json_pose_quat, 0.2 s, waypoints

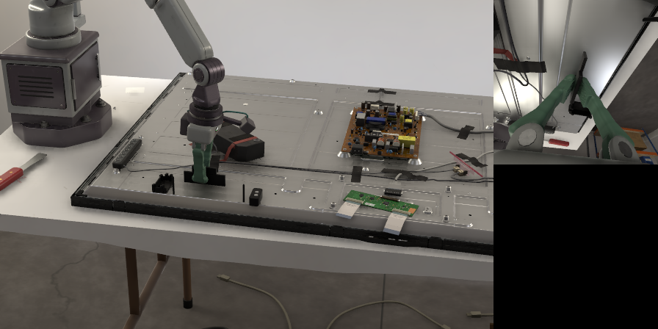R 415 -297 62, -9 1 -100, -5 -100 0, 3. Camera 772 -1706 809, -17 88 -45, 98 18 0
{"arm": {"position": [0.415, -0.297, 0.062], "rotation": [0.004, -0.999, 0.026, 0.045], "gripper": 0.003}}

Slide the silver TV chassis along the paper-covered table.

{"arm": {"position": [0.411, -0.280, 0.063], "rotation": [0.010, -0.998, 0.032, 0.050], "gripper": 0.000}}
